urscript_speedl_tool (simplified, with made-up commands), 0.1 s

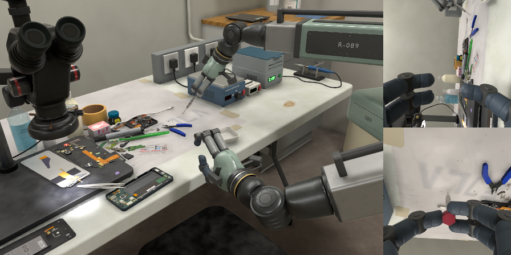R 11 415 1047, -46 85 26, -49 1 -87, 4, tips 0 -12 130, 12 8 131, -12 9 130. L 6 403 666, -50 0 87, 0 100 0, 30, tips 0 24 130, 12 -23 131, -12 -23 130. Camera 509, -2 46 89, 100 3 0

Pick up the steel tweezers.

right: speedl(in_tool([0.099, 0.002, 0.029, -0.05, -0.01, -0.09]), a=5)
right: rq_move(255)
right: set_thumb([0.000, -0.011, 0.001])
right: set_index([0.000, 0.000, 0.000])
right: set_middle([0.000, 0.010, 0.010])
left: speedl(in_tool([0.000, 0.000, 0.000, 0.00, 0.00, 0.00]), a=5)
left: rq_move(194)
left: set_thumb([0.000, 0.000, 0.000])
left: set_index([0.000, 0.000, 0.000])
left: set_middle([0.000, 0.000, 0.000])
